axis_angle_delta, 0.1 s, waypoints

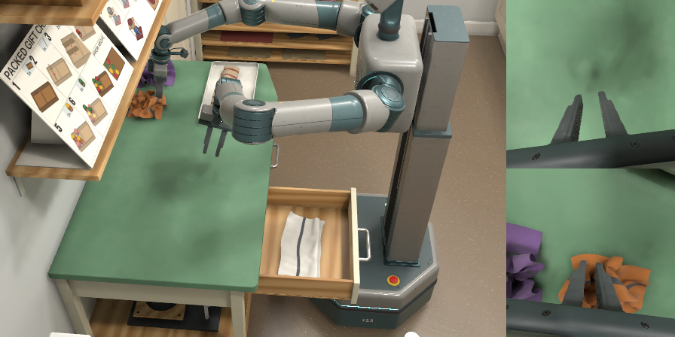R 846 -159 816, 15 4 -99, -18 98 1, 17. L 592 174 861, 26 0 -97, 97 0 26, 30. Base. Camera 285 1647 2195, 8 -72 -69, -99 -10 -2

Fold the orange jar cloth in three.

right position: 0.0 -0.2 -0.4; rotation: -0.74 -0.17 -0.66 0.5; gripper: 1.3
left position: 0.1 -0.1 -0.1; rotation: 0.98 0.19 -0.02 0.1
base: 0.0 -0.1 0.0
